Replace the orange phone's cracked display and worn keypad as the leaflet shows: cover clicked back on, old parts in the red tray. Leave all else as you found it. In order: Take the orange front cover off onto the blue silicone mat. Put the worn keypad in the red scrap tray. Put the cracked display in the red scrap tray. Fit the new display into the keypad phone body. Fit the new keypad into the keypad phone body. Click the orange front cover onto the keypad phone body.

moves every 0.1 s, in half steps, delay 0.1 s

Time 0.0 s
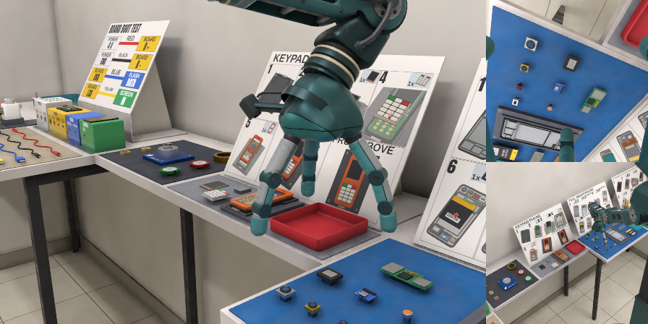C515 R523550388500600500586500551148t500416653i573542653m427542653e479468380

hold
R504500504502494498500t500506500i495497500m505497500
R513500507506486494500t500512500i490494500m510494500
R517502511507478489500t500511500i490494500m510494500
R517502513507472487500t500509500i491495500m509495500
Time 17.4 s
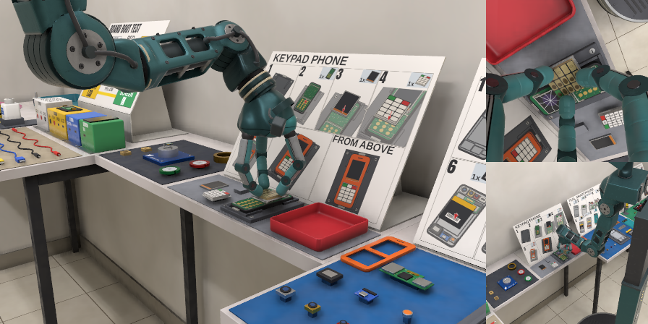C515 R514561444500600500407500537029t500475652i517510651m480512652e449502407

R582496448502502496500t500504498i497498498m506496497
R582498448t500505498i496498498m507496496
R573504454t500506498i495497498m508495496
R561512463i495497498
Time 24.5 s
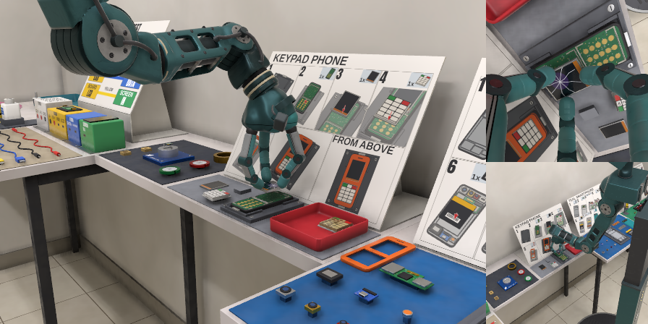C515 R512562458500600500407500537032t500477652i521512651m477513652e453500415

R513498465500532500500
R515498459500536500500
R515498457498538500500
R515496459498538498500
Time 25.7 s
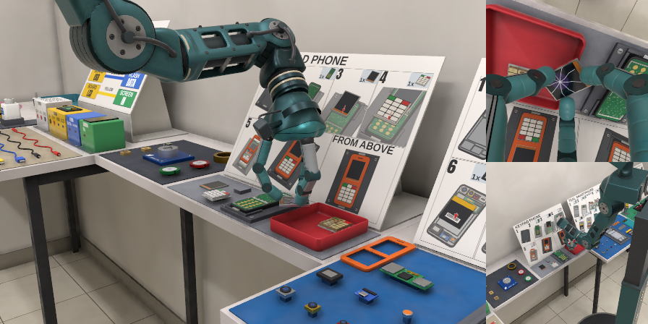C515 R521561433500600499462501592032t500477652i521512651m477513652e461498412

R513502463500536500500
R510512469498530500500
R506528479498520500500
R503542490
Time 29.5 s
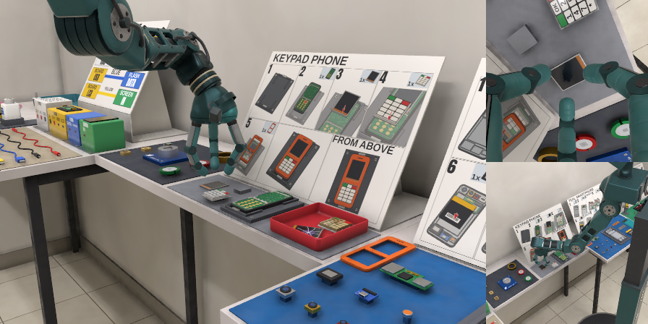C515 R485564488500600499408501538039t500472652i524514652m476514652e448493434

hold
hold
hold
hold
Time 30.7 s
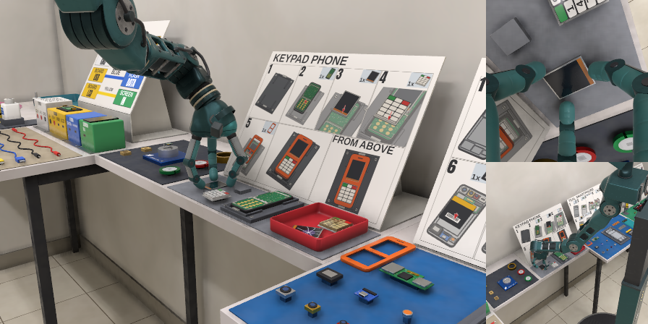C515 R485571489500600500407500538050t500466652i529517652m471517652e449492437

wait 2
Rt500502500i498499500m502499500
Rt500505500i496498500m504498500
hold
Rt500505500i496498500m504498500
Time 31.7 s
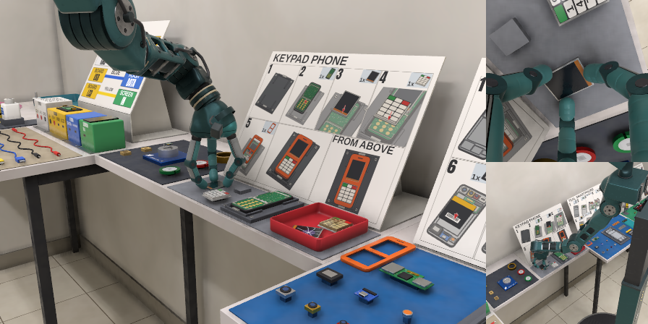C515 R485571489500600500407500538037t500474652i524514652m477513652e449492436

Rm502499500
Rt500503499i495497499m504498498
Rt500506498i493496498m506497497
Rt500505499i495497499m504498498
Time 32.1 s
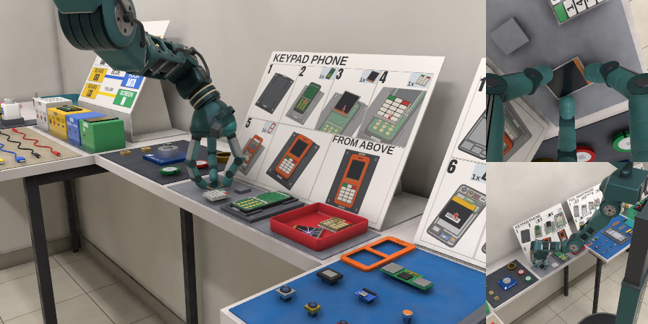C515 R485571489500600500407500538034t500476652i523513652m478512652e449492436

hold
R500496500i496498499m505497498
R500490500t500505498i495497498
R500478500t500504498i497498498
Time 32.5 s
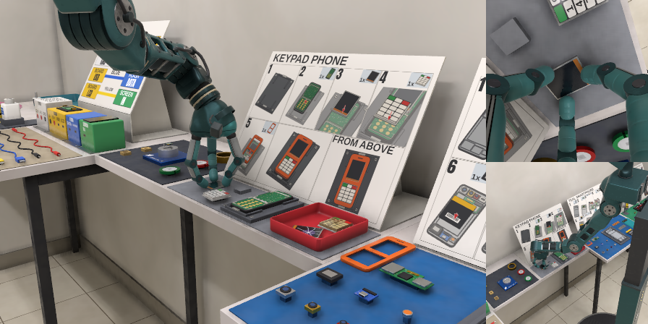C515 R485570489500600500407500538033t500476652i522512652m478513652e449492436

R500468500i498499499
R500466500t500504499
R500470500
R500482500
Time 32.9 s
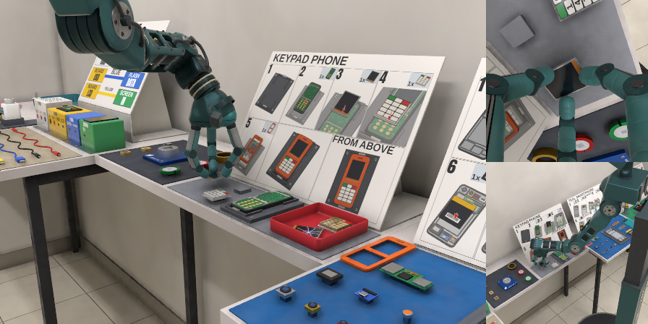C515 R485564489500600500407500538032t500476652i520512651m478513652e448493434

hold
hold
R509500491
R519498481
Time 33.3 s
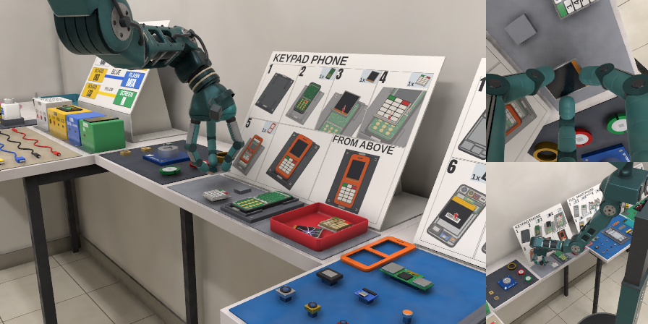C515 R486563489500600500407500538032t500476653i520512651m478513652e448494433

R533498461
R548496446
R559494431502500498500
R567492425
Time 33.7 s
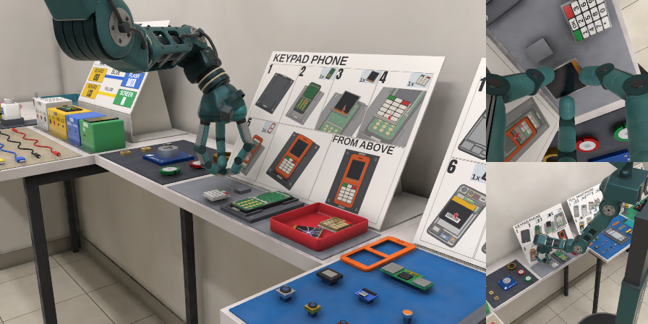C515 R494562480500600500407500538032t500476653i520512651m478513652e450497425

R568494421
R567496425500500498500
R557504434500500496500t500505498i497498499
R546512448
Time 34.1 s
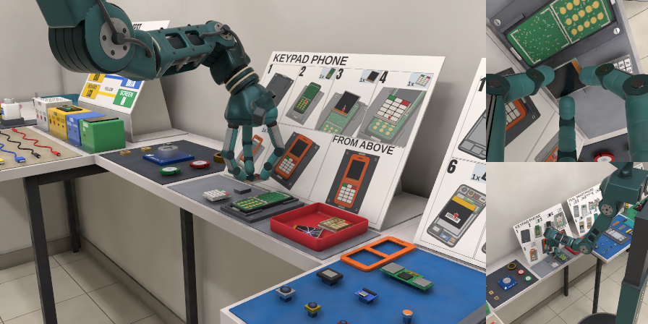C515 R506561466501600501407500537032t500476653i520512651m478513652e451499418

R526522470500500498500m506497498
R509524489t500504498i499499499m505497498
R500516500
hold
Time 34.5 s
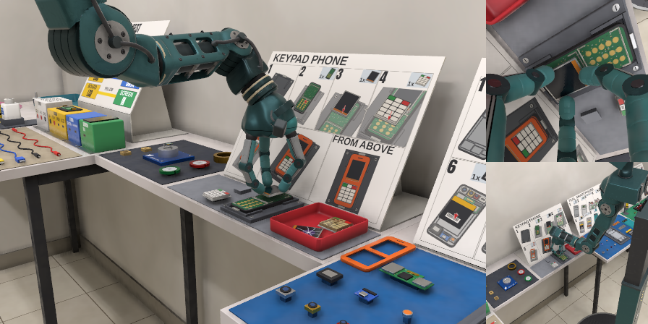C515 R512565459502600502407501537032t500476652i520512651m478513652e452500415

Rt500504499
hold
R500500498
R500504498502500500500
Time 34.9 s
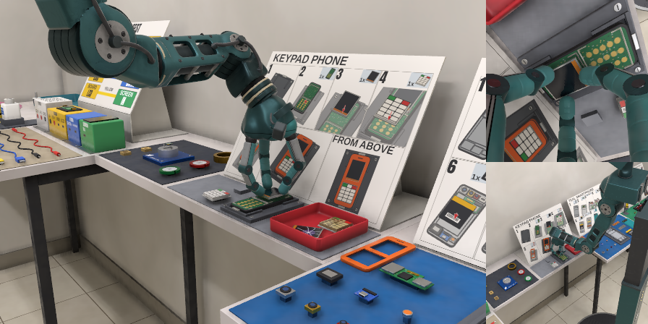C515 R512565459502600501407501537032t500476652i520512651m478513652e452500415

R498506496
R498506496502500500500
R500504498
R500504502
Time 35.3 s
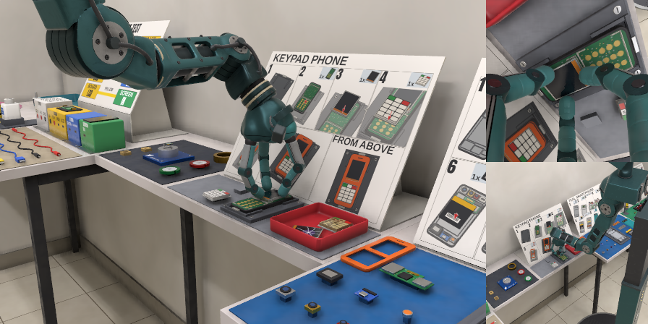C515 R512566458502600503407501537032t500476652i520512651m478513652e451500414

hold
R502502504
R502502504
hold
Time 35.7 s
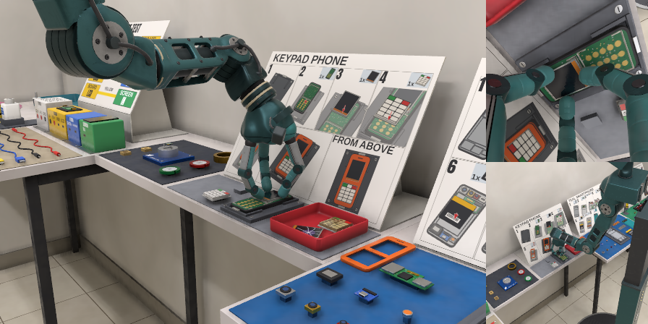C515 R512567459502600503407501537032t500476652i520512651m478513652e452500414

R500500498
hold
hold
hold
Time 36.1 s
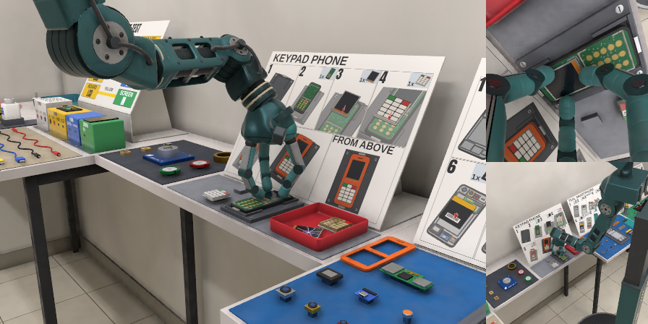C515 R512567459502600503407501537032t500476652i520512651m478513652e452500414

Rt500502499i499500500m504498498
Rt500498499i503502501m499500499
Rt500492500i507504502m495503500
Rt500491500i509505501m493504500
Ri506504501
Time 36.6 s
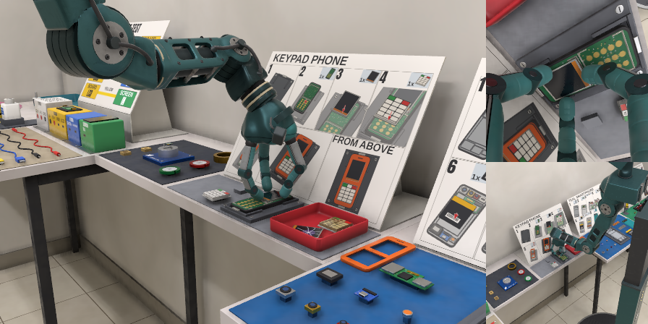C515 R512567458502600503407501537043t500470652i525515652m475515652e452500414

hold
R498490500
R496478502
R482472507500502500500
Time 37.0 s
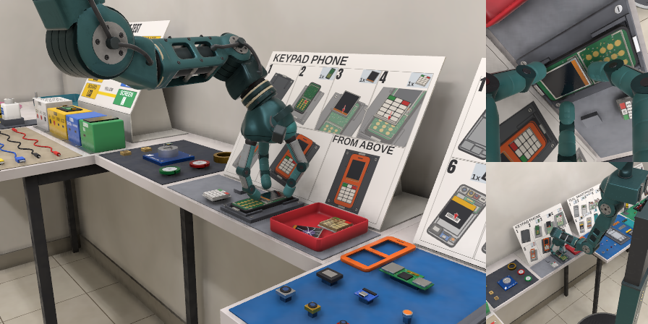C515 R512565459502600503407501537049t500467652i528516652m471517652e451500414

R463474515498504502500
R438488525498506502500
R420502532498508502500
R414512532496508502500
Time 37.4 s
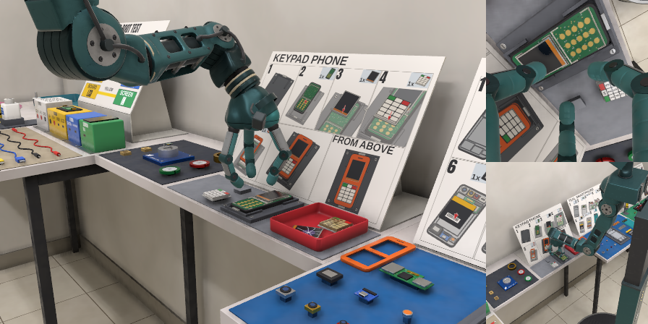C515 R500562463502600502409501541049t500467652i528516652m471517652e447501414

R424510530496508504500
R445508520498506504500
R467504513500504502500
R484504505
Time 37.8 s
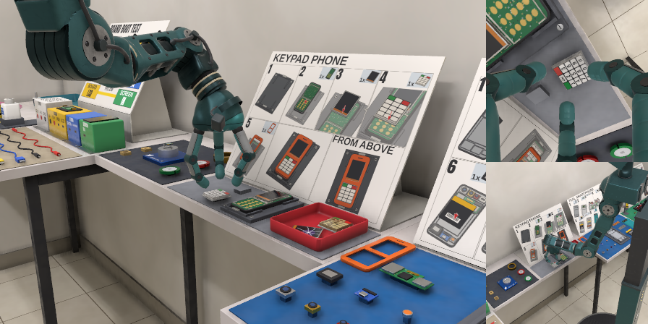C515 R488563468501600500411500545049t500467652i528516652m471517652e444501416

hold
hold
hold
R502506500
R504512500
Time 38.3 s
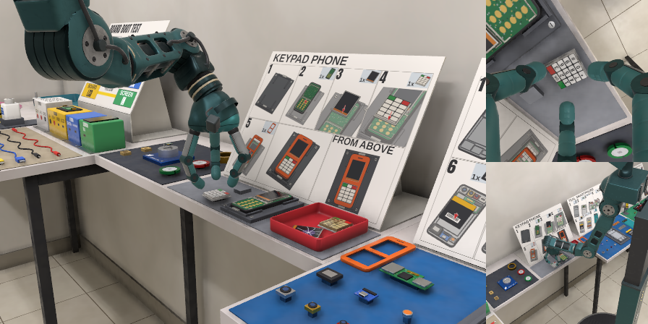C515 R487564468500600500411500545049t500467652i528516652m471517652e444501416

R504518500
R502518500
R500516500
R500510500
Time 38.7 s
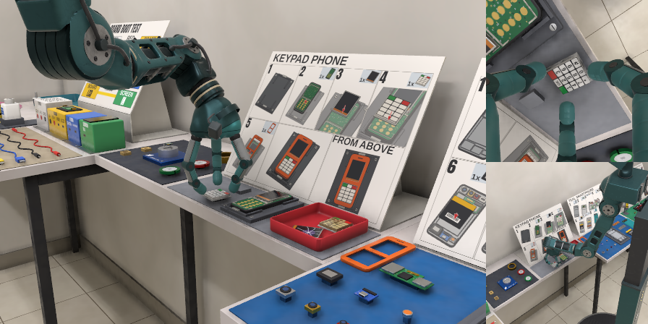C515 R488567468500600500411500545049t500467652i528516652m471517652e445501416

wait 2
R500500500
hold
Rt500502500i498499500m502499500
Rt500504500i496498500m504498500
Rt500504500
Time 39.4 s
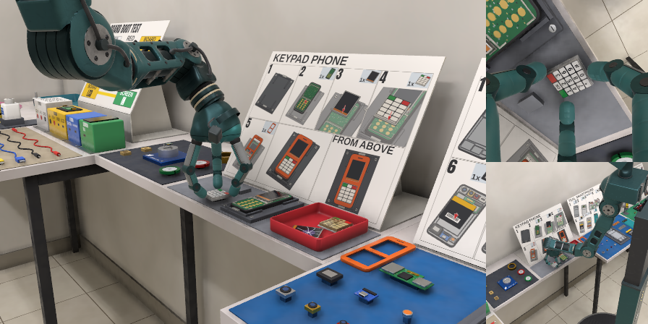C515 R488568468500600500411500545046t500469652i527516652m472516652e445501416

Rt500504500i496498500m504498500
Rt500504500i496498500m504498500
Rt500504500i496498500m504498500
Rt500504500i496498500m504498500
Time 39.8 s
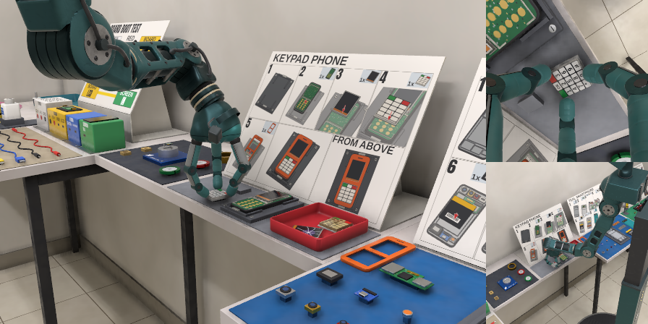C515 R488568468500600500411500545036t500474652i523513652m477513652e445501416

Rt500504500i496497500m504498500
Rt500504500i500500499m504498500
Rt500504500i501500500m501500500
Rt500499500i499499499m501499499
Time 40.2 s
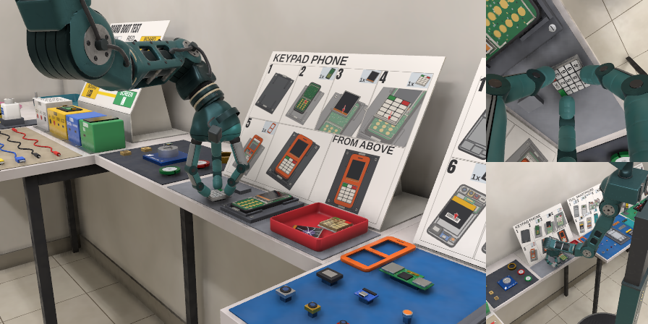C515 R488568468500600500411500545032t500477653i521512652m478512653e445501416

Rt500503499i494497499m506497498
Rt500505498i491495497m509495497
hold
hold
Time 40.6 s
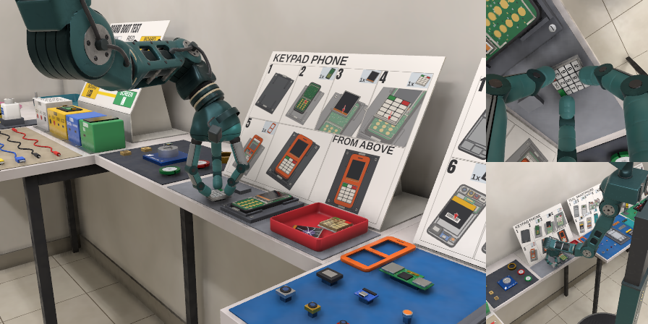C515 R488568468500600500411500545030t500477652i520511652m479512653e445501416

R500498500
R500494500
R500486500t500505498i495497498m507496497
R500480500t500504498i496498498m505497497
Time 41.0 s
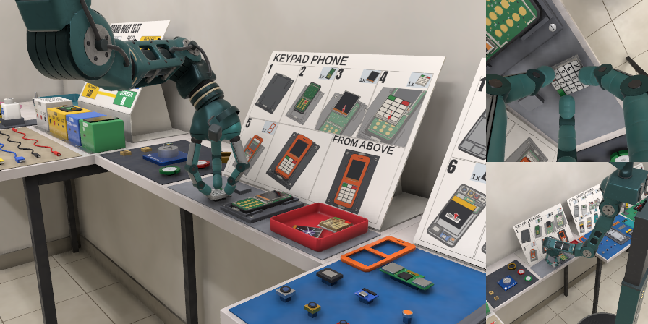C515 R488567468500600500411500545030t500477653i519511652m479512653e444501416

R500476500
R500478500
hold
hold
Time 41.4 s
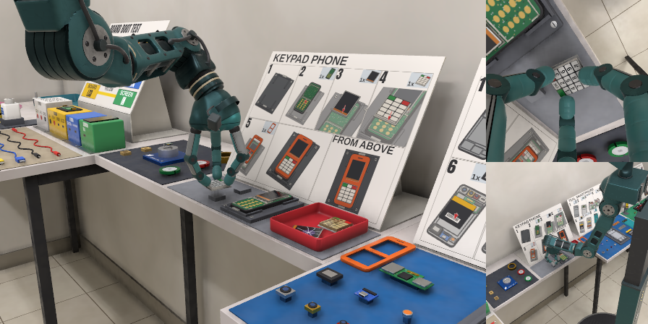C515 R488563468500600500411500545030t500476652i519511652m479512652e444501416

R500500500
hold
R502498498
R509498491500498500500
R520496478500496500500
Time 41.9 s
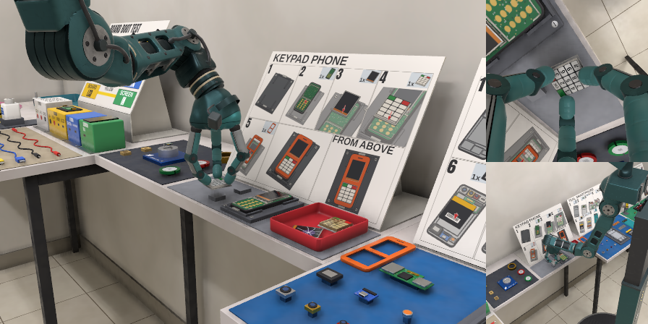C515 R489562467500600500411500545030t500476652i519511652m479512652e444501415

R539494459498490500500
R556492442498486500500
R561496433500484500500
R558502440500486498500
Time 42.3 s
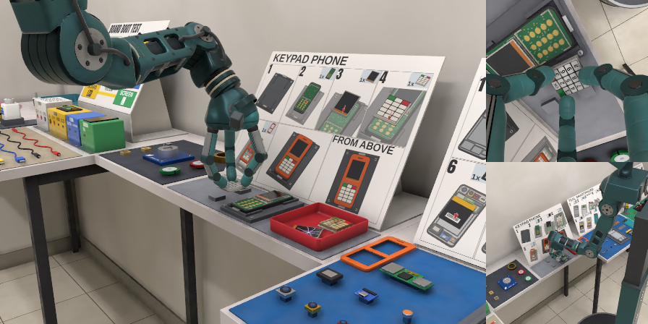C515 R499561457500600500407500537030t500476652i519511652m479512652e445503409

R535514461498490498500
R513522487t500505498i495497498m506496498
R500518500m506497498
Ri496498498
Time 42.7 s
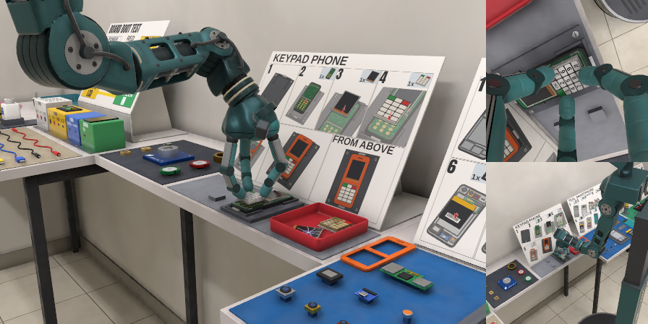C515 R504565452500600499405500533030t500476652i519511652m479512652e445503407

Rt500504499
hold
R500500498
R498502496
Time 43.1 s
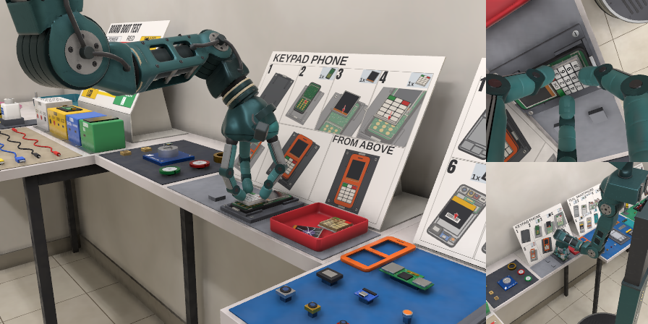C515 R504565452500600499405501533030t500476653i519511652m479512652e445503407

R498504496502500498500
R498506498
R500506500
hold
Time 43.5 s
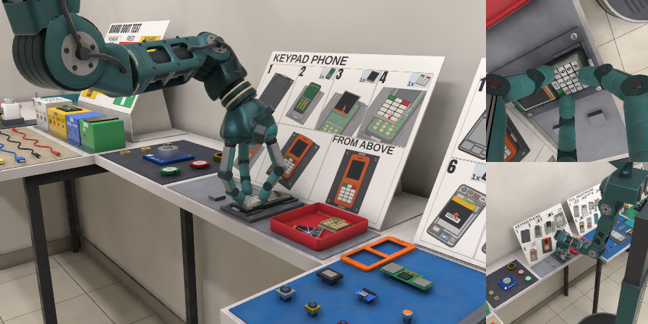C515 R503566451501600500405501533030t500476653i519511652m479512652e444503406

R502502502
R500502504
R500502504
Rt500505498i495497498
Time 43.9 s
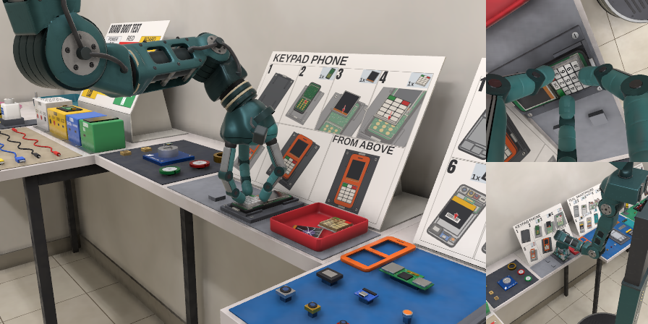C515 R503566452501600500405501533030t500476653i519511652m479512652e444503407

R500500498t500504498i496498499m505497498
hold
hold
hold
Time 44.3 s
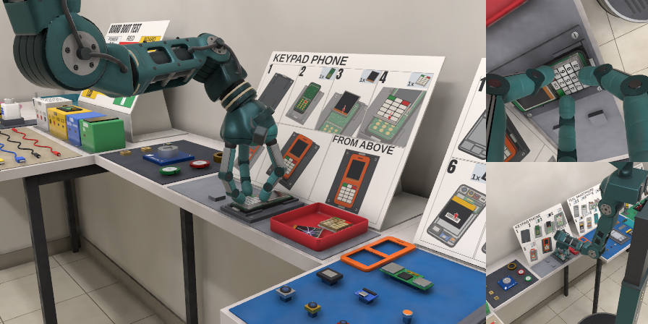C515 R503566452501600500405501533030t500476652i519511652m479512652e444503406

Rt500502499i498499499m503498499
Rt500492500i507504500m494503500
Rt500482500i517510500m484509500
Rt500478500i520512500m481511500
Rt500485500i515509500
hold
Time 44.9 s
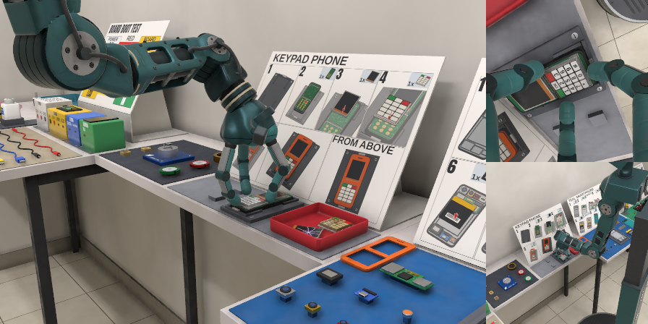C515 R503566451501600500405501533066t500457652i535520652m465520653e444503406

R500490500
R504478498
R517472485500506500500
R532476468500514502500
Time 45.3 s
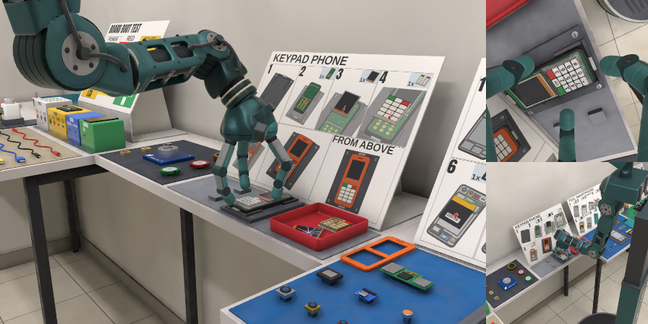C515 R504564451501600500405501532075t500454652i539523652m460523652e444503406

R550486448500520502500
R565498435500526500500
R573506428500528500500
R575506428500530500500
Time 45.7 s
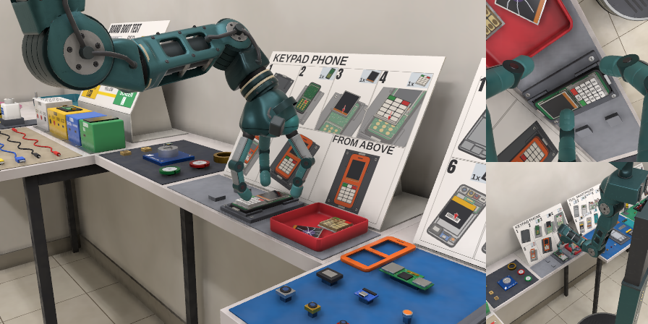C515 R515561440500600500412500547075t500454652i539523652m460523652e450502406

R573506428500530500500
R573506426498530498500
R573506426498528498500
R571504429500528498500
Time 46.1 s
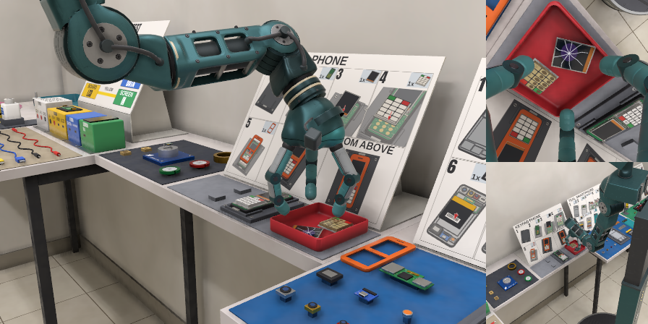C515 R531562424500600500424500565075t500454652i539523652m460523652e460500406

R565504435500526500500
R558504444500524500500
R541502459498516498500
R524500474498510498500
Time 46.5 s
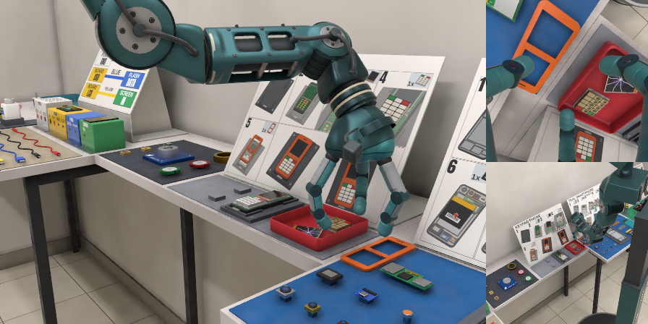C515 R543563413499600501436499577075t500454652i539523652m460523652e469496405

R511500487
R504500496500502500500
hold
hold
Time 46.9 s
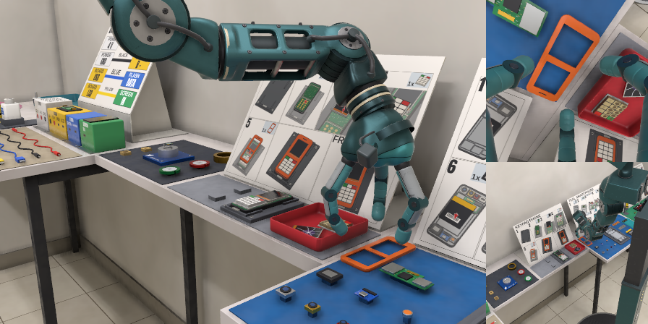C515 R546564409500600500440500580075t500454652i539523652m460523652e473495405

R500510502
R500522502
R500528502
R500528500
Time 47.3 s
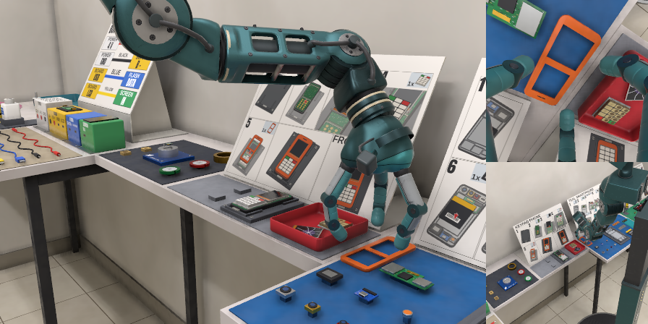C515 R546567409500600500440500580075t500454652i539523652m460523652e474494405

R500524500
R500516500
hold
hold
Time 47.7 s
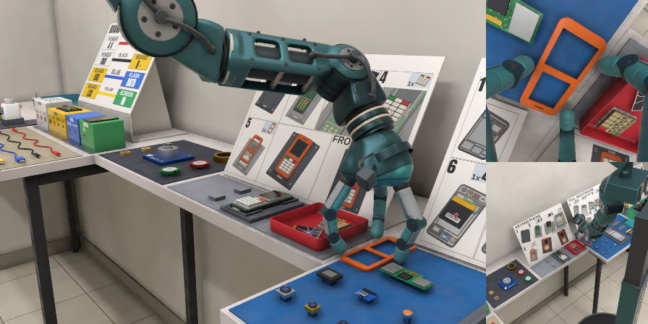C515 R546571409500600500440500580075t500454652i539523652m460523652e475493406

hold
Rt500505500i496497500m505497500
Rt500511500i491495500m510494500
Rt500512500i490494500m510494500
Rt500508500i494496500m506496500
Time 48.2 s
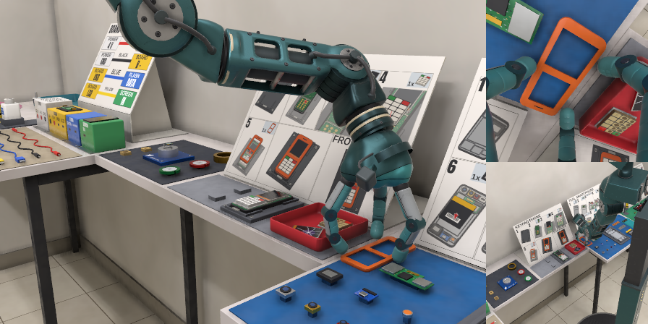C515 R546571409500600500440500580063t500461653i535520652m466520652e475493406

R498502500t500501499i497498499m503498499
Rt500503498i494497498m506496497
Rt500503498i494496497m507496497
Rt500508498i490494497m510494497
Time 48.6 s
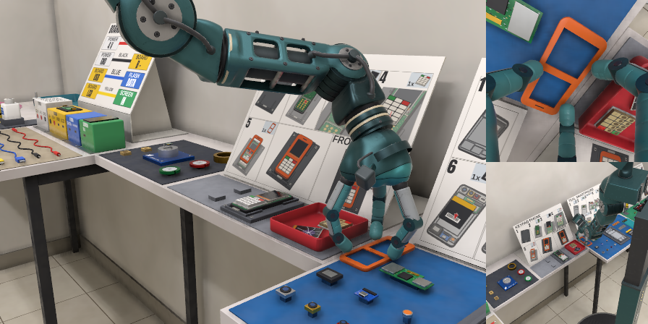C515 R546571409500600500440500580054t500464651i531518652m470517651e475493406

R500500498t500508499i490494498m509495498
R500494498t500509499i490494498m509495498
R500486498t500510498
R500472500
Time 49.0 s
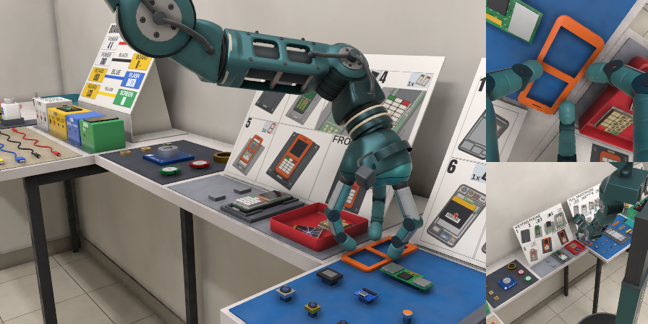C515 R546570409500600500440500580048t500463653i526515651m475515651e474494405

R500466502
R500466500
R500476500
hold
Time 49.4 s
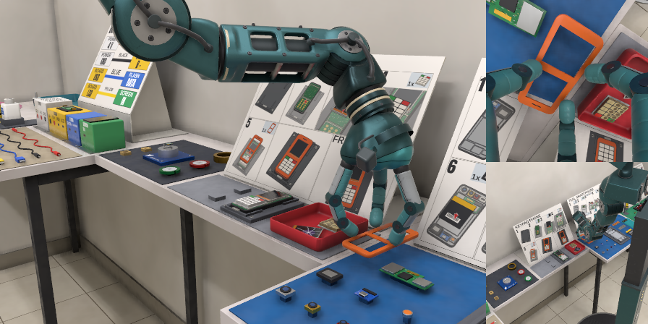C515 R546563409500600500440500580047t500463653i525515651m475515651e473495405

R500498500
hold
hold
R493498509
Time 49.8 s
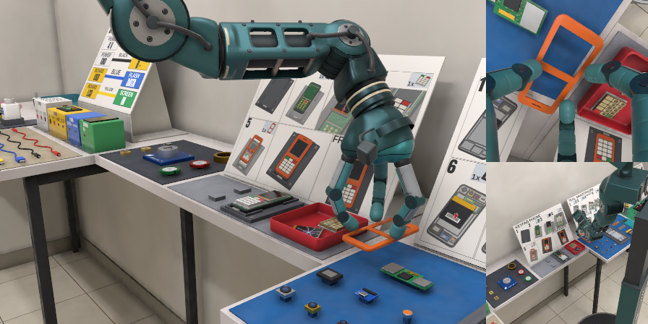C515 R546563409500600500440500580047t500463653i525515651m475515651e473495405

R484498521
R469498540
R454498558
R443496570498498498500
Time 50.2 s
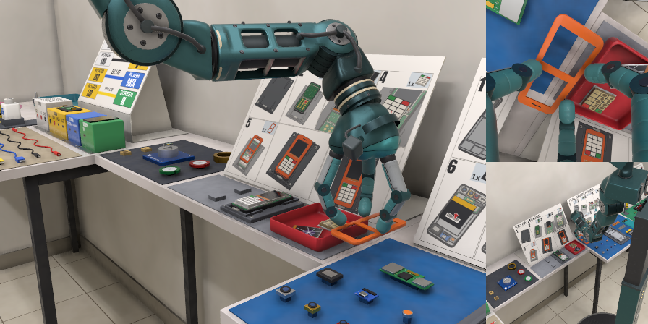C515 R540562417500600500440500580047t500463653i525515651m475515651e468496407

R438498577
R434496581
R434496583
R436496581500500500500
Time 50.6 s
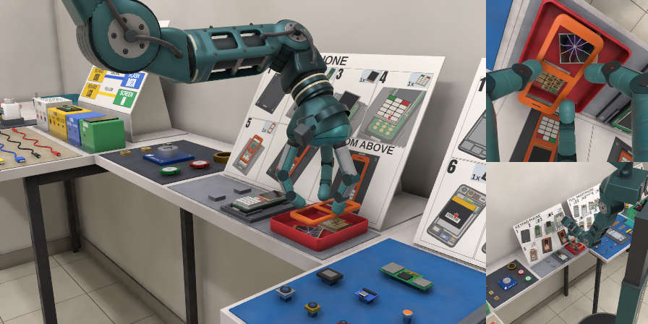C515 R526561433501600499439502579047t500463653i525515651m475515651e460499411

R436496581500498500500
R436496581
R436498581
R443502574
